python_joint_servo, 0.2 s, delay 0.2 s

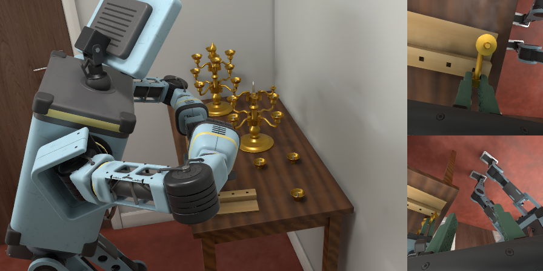R joints 132 48 -106 128 -64 73 -60, 333 -147 253, -25 20 -95, -72 -70 4, 60. L joints 88 37 -89 122 66 -86 -10, 366 115 78, 0 -4 -100, -100 9 0, 11. Torso joints 432. Base. Camera 249 -1234 1055, 9 86 -50, 99 -14 -8
right.servo_j([2.303, 0.833, -1.847, 2.234, -1.125, 1.276, -1.044])
right.gripper.move(0.060)
left.servo_j([1.543, 0.642, -1.550, 2.126, 1.148, -1.506, -0.178])
left.gripper.move(0.011)
torso.move(0.432)
base.move(0.000, 0.000, 0.000)

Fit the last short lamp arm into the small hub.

left.servo_j([1.628, 0.785, -1.392, 2.277, 1.326, -1.623, 0.109])
left.gripper.move(0.000)
